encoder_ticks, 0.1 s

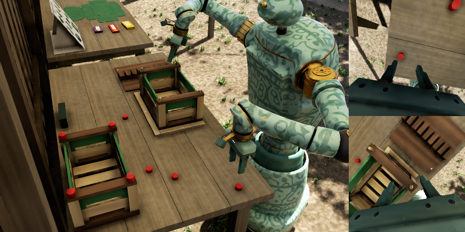R joints 141 70 -111 128 -126 114 -129, 449 -332 187, 23 -15 -96, -55 -83 0, 66. L joints 94 69 -75 118 129 -118 89, 452 328 92, 0 -1 -100, 1 -100 1, 50. Torso joints 217. Base. Camera 918 1012 869, -27 -76 -59, -94 34 0
3647,2839,791,3501,619,3349,583,66,3113,2838,1189,3394,3519,705,3056,50,217,0,0,2048

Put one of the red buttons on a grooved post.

3647,2839,790,3501,618,3349,582,66,3058,2870,1196,3383,3456,757,2983,50,217,0,0,2048
